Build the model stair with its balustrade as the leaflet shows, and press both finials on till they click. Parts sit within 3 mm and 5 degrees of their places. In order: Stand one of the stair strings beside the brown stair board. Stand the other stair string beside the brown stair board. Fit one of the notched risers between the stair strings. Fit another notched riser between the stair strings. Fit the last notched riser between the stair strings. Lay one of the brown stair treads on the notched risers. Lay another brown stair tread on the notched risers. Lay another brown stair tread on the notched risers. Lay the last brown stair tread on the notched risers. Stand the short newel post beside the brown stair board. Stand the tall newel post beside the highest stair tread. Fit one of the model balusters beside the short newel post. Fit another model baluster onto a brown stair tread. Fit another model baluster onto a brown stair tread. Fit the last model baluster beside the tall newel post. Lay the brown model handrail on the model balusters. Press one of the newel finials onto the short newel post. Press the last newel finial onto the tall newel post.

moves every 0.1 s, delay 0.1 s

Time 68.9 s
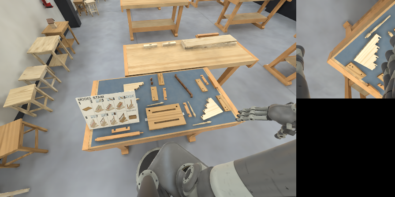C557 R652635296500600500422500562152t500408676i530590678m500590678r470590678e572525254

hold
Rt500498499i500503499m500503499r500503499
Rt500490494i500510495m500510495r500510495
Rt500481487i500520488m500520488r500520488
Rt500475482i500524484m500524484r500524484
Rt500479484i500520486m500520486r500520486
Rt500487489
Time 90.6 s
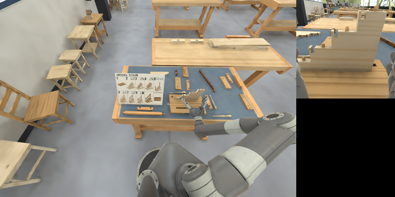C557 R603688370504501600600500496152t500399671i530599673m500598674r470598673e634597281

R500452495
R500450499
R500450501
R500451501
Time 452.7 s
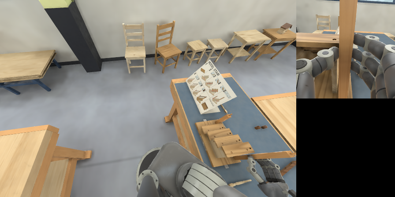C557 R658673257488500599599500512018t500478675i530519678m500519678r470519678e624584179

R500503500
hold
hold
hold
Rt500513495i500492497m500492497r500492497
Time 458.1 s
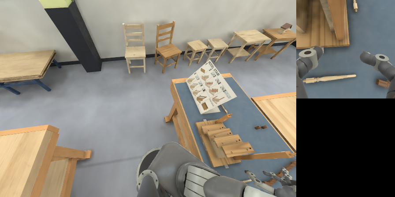C557 R663683239499580560600501500064t500446676i530625657m500533662r470625657e612545212

R501505497483511500500t500512490m500490498
R502505498484513501500t500512486m500494500
R502505498484514502500t500511485m500495500
R502505498485514503500t500511490
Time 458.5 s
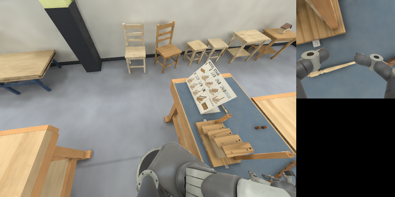C557 R664686237507592539598501480040t500461663i530625657m500524660r470625657e608539224

R502505498485514504500t500508495
R502506498485514505500t500507499
R502506499486514505500t500505500
R503506498487515505500t500506501
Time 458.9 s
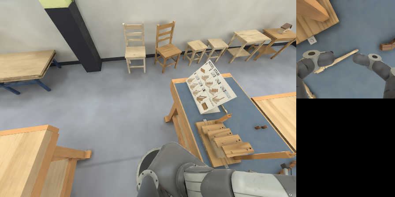C557 R665688235507598517591501459029t500470658i530625657m500522660r470625657e608538239

R503507496489516505500t500504500i500499501m500497499r500499501
R503507496491517505500t500501500i500499500m500500499r500500499
R503508495493518505500t500501499m500498499r500499500
R504508495495519503500t500502500i500501499m500501501r500501499
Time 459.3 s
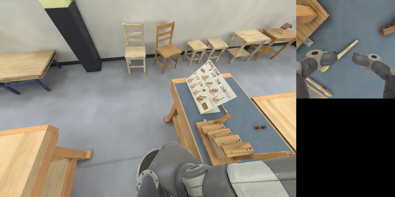C557 R667691233502600503577500436024t500473658i530623658m500521659r470623657e611543252

R503509495497519502500m500501501
R503508494498519501500
R503508494499520500500m500501500
R503508494500520500500
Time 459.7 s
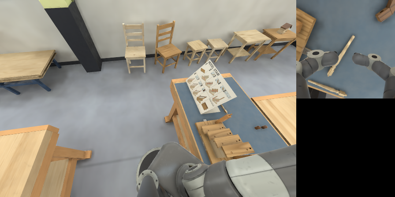C557 R668695230500600500554500416023t500475658i530625656m500522660r470625656e614547258

R503509494500519500500
R503509494500519500500
R502510495500517500500
R502511496500513500500
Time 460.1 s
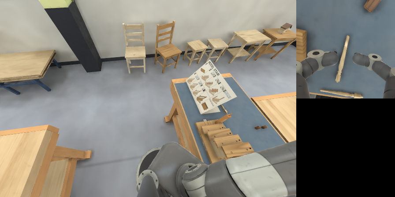C557 R669699228500600500527500404024t500475658i530625656m500522660r470625656e618552260

R501512497500509499500
R501511498500506499500
R500508499500503500500
R500506500
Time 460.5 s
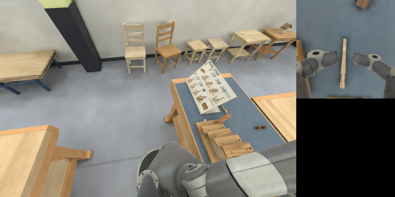C557 R670704227500600500517500401024t500475658i530625656m500522660r470625656e621555260

hold
R500501500
hold
hold
R500503500
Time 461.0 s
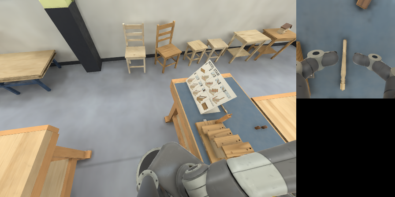C557 R670705227500600500517500401024t500475658i530625656m500522660r470625656e622556260

R499507499
R499512499
R500515500
R500515500
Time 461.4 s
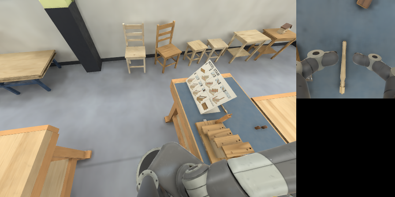C557 R670710227500600500517500401024t500475658i530625656m500522660r470625656e625559260

R499514500
R500512500
R500510500
R500507500
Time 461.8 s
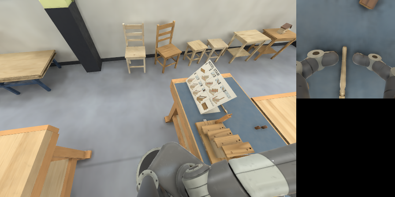C557 R669715227500600500517500401024t500475658i530625656m500522660r470625656e628562258

R500504500
hold
hold
hold
R500500500
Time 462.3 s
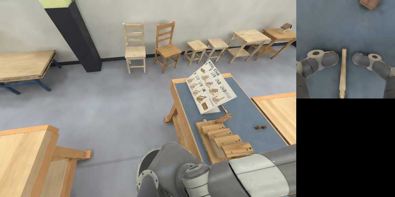C557 R669716227500600500517500401023t500475658i530625656m500522660r470625656e628563258

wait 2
Rt500505500m500495500
hold
Rm500495500
Rt500504500m500495500
Rm500495500
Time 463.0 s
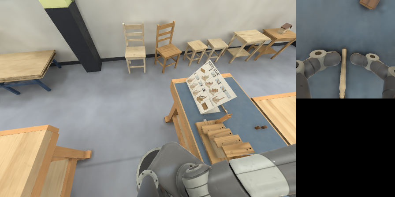C557 R669716227500600500517500401014t500480658i530625656m500518660r470625656e628563258

R500501500t500503500m500495500
Rt500504500m500495500
R500500500m500495500
Rt500504500m500495500
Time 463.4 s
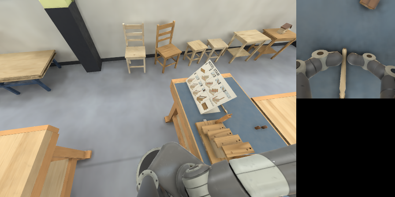C557 R670716227500600500517500401005t500483658i530625656m500512660r470625656e628563258

Rt500504500m500496500
Rt500500499i500499501m500499499r500499501
Rt500501498i500495504m500496497r500495504
Rt500502498i500493506r500493506
